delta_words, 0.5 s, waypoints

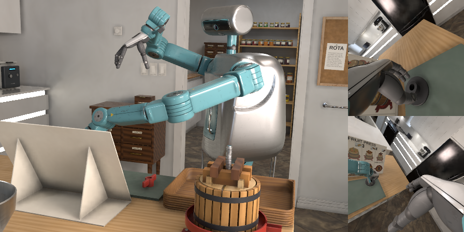R -165 83 1592, 0 100 0, -99 0 -14, 96, tips 15 -12 123, 21 106 124, 4 106 125. L -344 452 1369, 0 100 0, 100 0 2, 44, tips 15 -17 125, 24 -76 126, 6 -77 125. Base. Camera 506, 0 18 98, 100 -3 0

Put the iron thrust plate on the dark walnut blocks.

R right 0 tipaway 0 L down 20 tipaway 0 close 1t500501500i500500500 B500500500
